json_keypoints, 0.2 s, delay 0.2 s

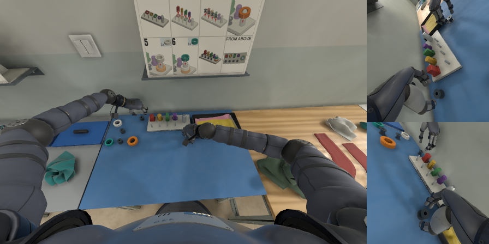R 491 -32 32, 0 0 -100, 83 56 0, 41, tips 15 19 125, 24 75 126, 6 75 125, -10 40 66, -21 39 60. L 653 281 67, 22 6 -97, -27 96 0, 42, tips 15 -18 124, 23 -75 125, 6 -75 125, -10 -40 66, -21 -39 59. Base. Head 0 52. Camera 125 0 658, 62 0 -79, 0 -100 0
{"right": {"points": [491.7, -31.6, 151.7, 465.8, -48.8, 31.8, 516.6, -14.5, 31.6], "thumb": [15.2, 18.9, 124.8], "index": [23.7, 75.2, 126.0], "middle": [5.9, 75.3, 125.5], "ring": [-9.8, 40.4, 66.3], "little": [-21.5, 39.5, 59.9]}, "left": {"points": [626.8, 273.6, 184.3, 645.1, 310.5, 67.4, 661.8, 251.1, 67.6], "thumb": [14.7, -18.3, 124.1], "index": [23.4, -74.8, 125.3], "middle": [6.4, -75.1, 125.2], "ring": [-9.8, -40.0, 65.8], "little": [-21.5, -39.3, 59.3]}, "base": [0.0, 0.0, 0.000], "head": [0.000, 0.907]}

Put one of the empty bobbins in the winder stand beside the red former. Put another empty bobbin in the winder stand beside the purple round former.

{"right": {"points": [491.8, -31.6, 145.1, 466.0, -48.7, 25.2, 516.8, -14.3, 25.0], "thumb": [15.4, 18.5, 124.8], "index": [23.7, 75.1, 126.0], "middle": [5.9, 75.2, 125.5], "ring": [-9.9, 40.4, 66.4], "little": [-21.3, 39.2, 59.3]}, "left": {"points": [631.3, 275.7, 151.1, 652.1, 312.2, 34.5, 664.8, 251.7, 34.2], "thumb": [14.8, -18.1, 124.1], "index": [23.4, -74.9, 125.3], "middle": [6.3, -75.2, 125.2], "ring": [-9.8, -39.9, 65.8], "little": [-21.2, -39.2, 58.6]}, "base": [0.1, 0.0, 0.000], "head": [0.001, 0.907]}
